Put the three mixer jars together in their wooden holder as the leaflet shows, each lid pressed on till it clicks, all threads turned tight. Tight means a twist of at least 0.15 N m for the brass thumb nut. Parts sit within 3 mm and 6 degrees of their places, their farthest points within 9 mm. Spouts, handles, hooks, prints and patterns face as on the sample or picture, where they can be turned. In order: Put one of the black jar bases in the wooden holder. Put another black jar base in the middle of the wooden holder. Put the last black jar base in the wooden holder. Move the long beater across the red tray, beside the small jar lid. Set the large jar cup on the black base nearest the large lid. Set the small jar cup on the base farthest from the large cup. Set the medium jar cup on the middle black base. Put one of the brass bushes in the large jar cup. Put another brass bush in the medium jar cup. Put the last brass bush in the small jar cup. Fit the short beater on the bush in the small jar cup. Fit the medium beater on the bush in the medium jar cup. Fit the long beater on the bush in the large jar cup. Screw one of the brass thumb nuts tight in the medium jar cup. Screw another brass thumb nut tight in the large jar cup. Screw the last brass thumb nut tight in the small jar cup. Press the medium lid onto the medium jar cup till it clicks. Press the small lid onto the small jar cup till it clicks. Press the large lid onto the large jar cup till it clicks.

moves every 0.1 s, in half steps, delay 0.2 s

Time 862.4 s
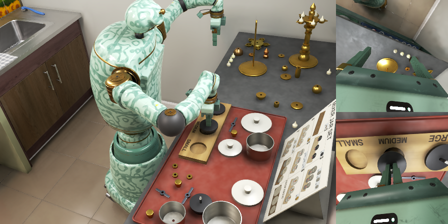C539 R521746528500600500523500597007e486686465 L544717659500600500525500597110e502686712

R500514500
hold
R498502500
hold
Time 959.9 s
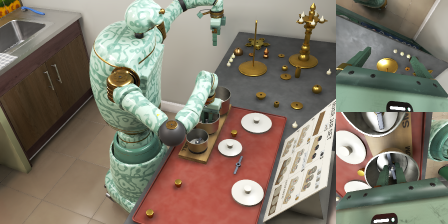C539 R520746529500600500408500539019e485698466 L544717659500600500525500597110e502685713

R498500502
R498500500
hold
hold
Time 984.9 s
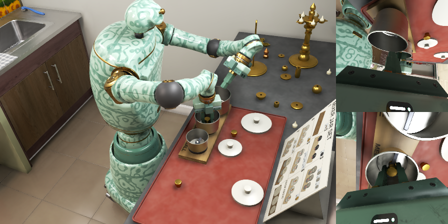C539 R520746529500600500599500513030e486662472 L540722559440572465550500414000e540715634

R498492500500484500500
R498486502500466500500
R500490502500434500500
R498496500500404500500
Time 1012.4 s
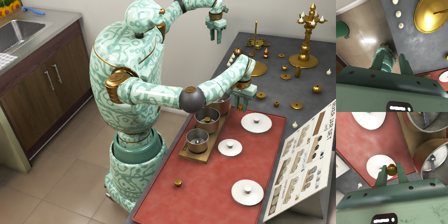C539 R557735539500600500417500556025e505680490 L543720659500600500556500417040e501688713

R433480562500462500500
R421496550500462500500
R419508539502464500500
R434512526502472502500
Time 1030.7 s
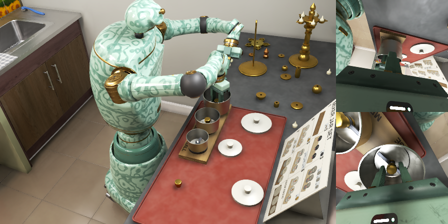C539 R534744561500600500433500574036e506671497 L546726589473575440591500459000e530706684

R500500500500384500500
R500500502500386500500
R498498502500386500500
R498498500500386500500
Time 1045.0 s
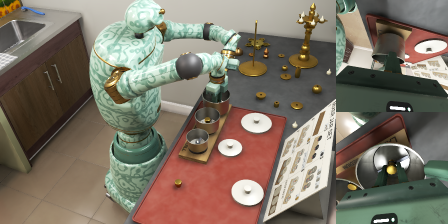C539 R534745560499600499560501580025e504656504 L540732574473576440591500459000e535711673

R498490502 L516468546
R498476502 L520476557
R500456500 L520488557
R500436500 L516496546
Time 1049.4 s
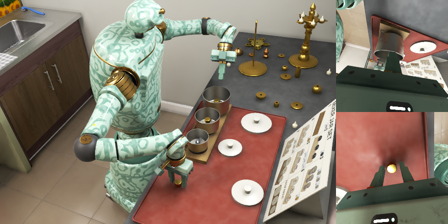C539 R487758458500600500415500553041e416694450 L539726578482577438596500472000e533707680

R500500502 L460498435498476500500
R503486507502494500500 L462498435498476500500
R506470513502486500500 L460498435498474500500
R515452529500476500500 L460496435498474500500
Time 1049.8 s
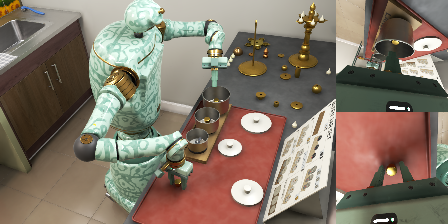C539 R487759458500600500415500552041e416694450 L531726565493577436599499488000e538706670

R520444543500466500500 L460496435496476499500
R525442552500462500500 L461498437494476501500
R528444556500460500500 L460498435494476501500
R529448559502460500500 L460496435494476501500
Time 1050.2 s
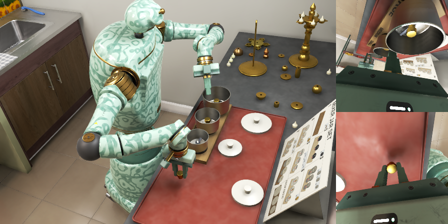C539 R490750465500600500406500534025e419692449 L523726551505576435600499506000e542704655

R531452559502460500500 L461496439494478501500
R531456563502460500500 L468498453494482501500
R532460565500460498500 L479498470496488499500
R534466568500462498500 L491498486498494500500
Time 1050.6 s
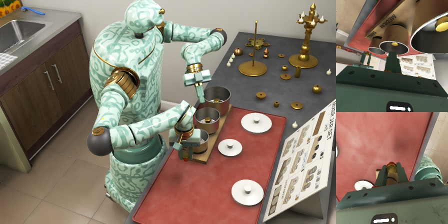C539 R496739477499600500400499506025e429685448 L515726538516573433597500522000e543702637

R533476570502462500500
R535488570502460500500 L498500500
R533500570502462500500
R528510554500470498500
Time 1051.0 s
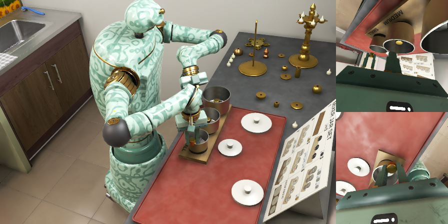C539 R503733491499600500403499478025e443677449 L513725535519572433596500526000e543701630

R517514536500472498500
R509510518502448500500
R503504507502420500500
R500500500502404500500e500510498
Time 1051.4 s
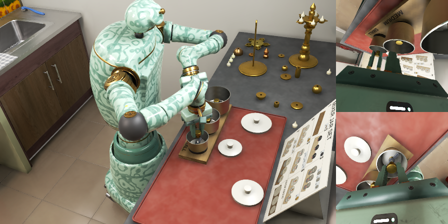C539 R508735501500600500411500454025e456674451 L513726535518572433596500526000e543702630

R498498500500402498500
R498498500500400500500
R500500500500400500500
R500500500502400500500
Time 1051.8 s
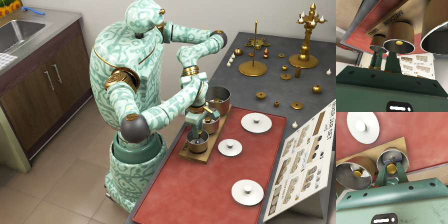C539 R509735502500600500460500408025e457677451 L513726535518572433596500526000e543702630

R500498500502400500500
R498498500502400500500
R498498500500402500500e502510500
R500500502500402500500
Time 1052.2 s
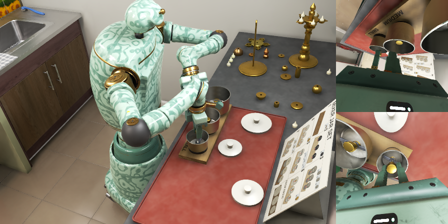C539 R509735502500600500531500405025e457681451 L513726535518572433596500526000e543702630

R500500502502406500500
R500500502502440500500
R498498500500478500500
hold
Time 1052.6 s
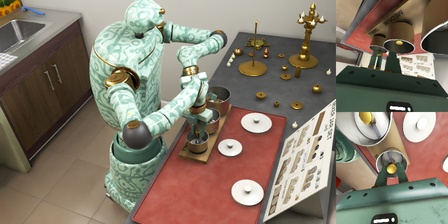C539 R509736502500600500585501447025e458684451 L513726535518572433596500526000e543702630

hold
R500498500500500500500
hold
hold
hold
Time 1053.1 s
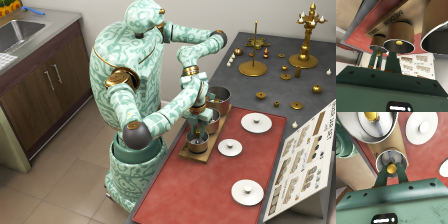C539 R509735502500600500586500448025e458684451 L513726535518572433596500526000e543702630

hold
R498512502
R499524504
R500530502
R500530502
R498524502500500498500
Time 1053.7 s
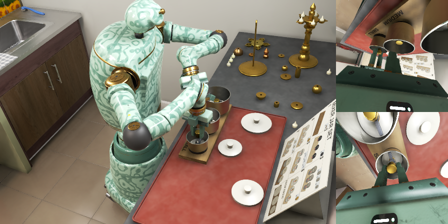C539 R509738502499600500585500448025e458685451 L513726535518572433596500526000e543702630

R498518500
R498522500
R496524497
R495522495
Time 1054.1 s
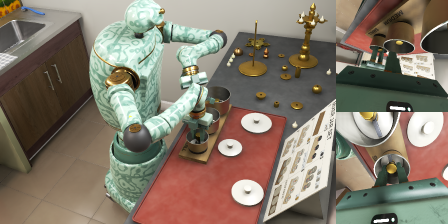C539 R509742502501600500586499448026e458687451 L513725535518572433596500526000e543702630

hold
hold
hold
R496504497
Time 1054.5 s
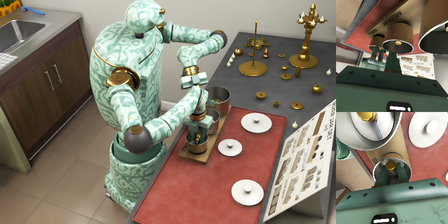C539 R509745502500600500586500448026e458689451 L513726535518572433596500526000e543702630

R496506497500506500500
R498506498500544502500
R496506497500586502500e500486500
R496504497498606502500
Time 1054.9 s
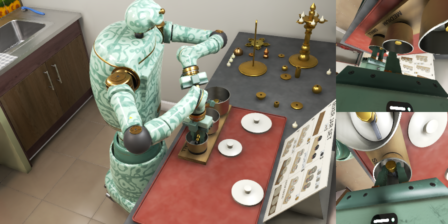C539 R509745502501600500583500444026e458689450 L513725535518572433596500526000e543702630

R494504499498612500500
R496502501500612500500
R498502502500612500500
R498500502500612500500
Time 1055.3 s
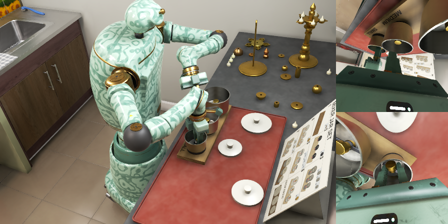C539 R509746502501600500523500403026e458686451 L513726535518572433597500526000e543702630

R498500502500614500500e502482502
R495500503500614500500
R497500504500612500500
R497500504500612502500
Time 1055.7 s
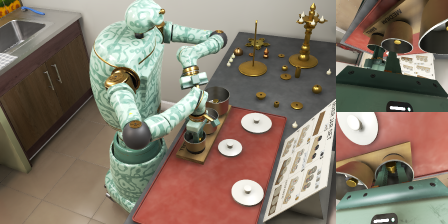C539 R509746501501600500446500416025e458684451 L513726535518572433596500526000e543702630

R498500502500612500500
R499500504500614500500
R499502504500612500500e502478502
R501502506500614500500
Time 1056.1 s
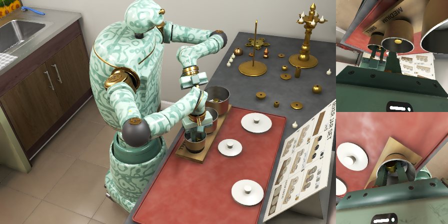C539 R509745501501600500402500479025e458681451 L513725534518572433597500526000e543702630

R504502509502614498500
R506506509502616498500
R505506507500614498500
R501502504500614498500
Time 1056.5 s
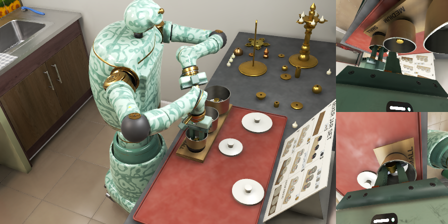C539 R508745501500600499417500555025e458677452 L513726535518572433597500526000e542702630

R501500506500614498500
R503500505500614498500
R506502503500614498500
R506502503500614498500
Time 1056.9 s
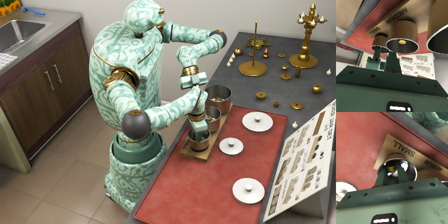C539 R508745502499600499482501598025e459674452 L513725535518572433596500526000e542702630

R504500503500614498500
R502500500498614498500e502496502
R500500498498612500500e498504498
R500500498498610500500
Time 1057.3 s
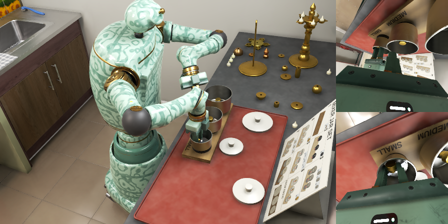C539 R509746502500600500559500581025e459671453 L513726535518572433596500526000e542702630

R500500498498606500500
R498500498498590500500
R498500498500570500500
R498500500500558500500e506464513
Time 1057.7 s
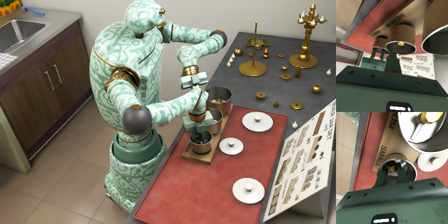C539 R509746502500600500599500517025e460670454 L513725535518572433596500526000e543702630

R496500501498552500500e517408540
R496500497498534500500e514410542
hold
hold
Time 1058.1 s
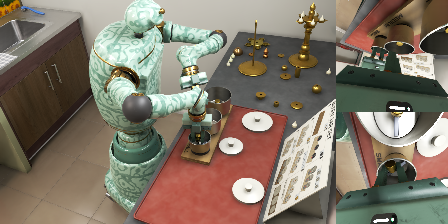C539 R509746503500600501597500477025e461661457 L513725535518572433596500526000e543702630

R497500495
hold
hold
R496498497
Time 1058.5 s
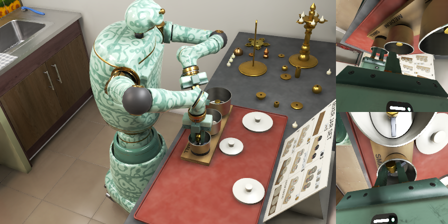C539 R509746502501600501597500475025e461656460 L513726535518572433596500526000e543702630

R496496497498500502510
hold
R498496500
hold
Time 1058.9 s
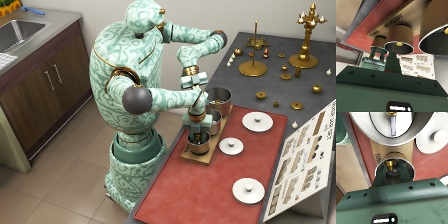C539 R509745502500600500597500474035e461655460 L513726535518572433597500526000e543702630

R500496502500498500500
R498492500500484500500e492512490
R498488498500464500500e487530481
R498490500502432500500e484560468
